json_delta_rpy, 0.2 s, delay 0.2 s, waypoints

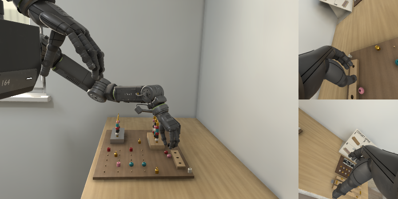R 435 -309 377, 0 0 -100, 100 0 0, 81, tips 13 -10 103, 18 89 104, 3 90 105, -11 90 102, -24 88 86. L 617 111 86, 8 9 -99, -69 73 1, 22, tips 12 -22 104, 20 -57 105, 6 -57 105, -8 -34 55, -18 -33 50. Base. Camera 608 -710 416, -8 98 -20, 100 9 3

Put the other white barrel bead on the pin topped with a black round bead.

{"right": {"position": {"x": 0.0, "y": -0.2, "z": -0.1}, "rotation": {"roll": 0.1, "pitch": 0.0, "yaw": 0.0}, "thumb": {"thumb_x": 0.0, "thumb_y": 0.1, "thumb_z": 0.0}}, "left": {"position": {"x": 51.0, "y": -48.1, "z": -19.8}, "rotation": {"roll": 1.4, "pitch": -2.0, "yaw": 4.5}, "grip": 0.27, "thumb": {"thumb_x": 0.1, "thumb_y": 0.0, "thumb_z": 0.0}, "middle": {"middle_x": 0.0, "middle_y": 0.6, "middle_z": 0.0}, "little": {"little_x": 0.5, "little_y": -0.3, "little_z": -0.5}}, "base": {"forward": 0.1, "left": -0.2, "turn_left": 0.0}}
